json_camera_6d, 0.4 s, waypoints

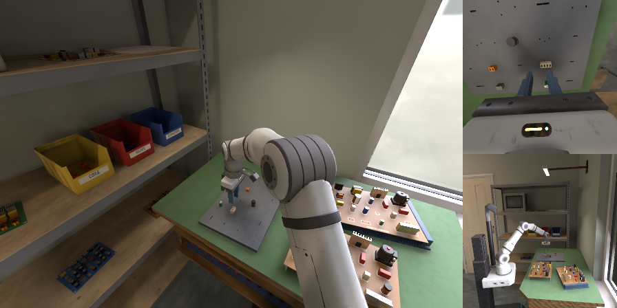R 9 174 805, 1 84 54, -48 48 -74, 29. Base. Camera 659, 0 -84 -54
{"arm": {"position": [0.009, 0.174, 0.805], "rotation": [0.877, 0.255, -0.408, -0.481, 0.478, -0.735], "gripper": 0.029}, "base": [0.000, 0.000, 0.000]}

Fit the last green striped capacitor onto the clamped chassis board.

{"arm": {"position": [-0.044, 0.187, 0.827], "rotation": [0.870, 0.265, -0.415, -0.492, 0.471, -0.732], "gripper": 0.029}, "base": [0.000, 0.000, 0.000]}
